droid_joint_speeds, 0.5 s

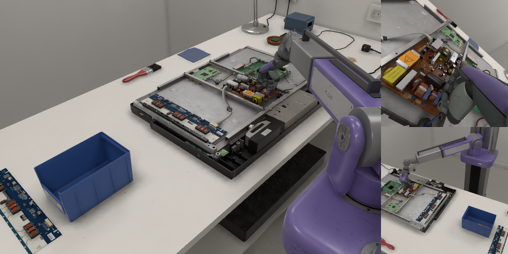R joints 45 82 218 20 -63 -47, 612 -474 867, -19 3 -98, 98 -5 -19, 0, tips 17 38 104, 19 60 105, 6 36 87, -8 32 78, -18 32 70. Torso joints 688. Camera -45 626 1596, 57 -56 -59, -71 -70 -2

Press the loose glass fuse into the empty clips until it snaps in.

[0.00, 0.03, -0.004, -0.01, -0.03, 0.01, 1.00, 0.002, 0.010, -0.006, 0.005, -0.017, -0.010, 0.000, -0.004, -0.008, 0.000, -0.001, -0.007, 0.001, 0.000, -0.008, 0.000]
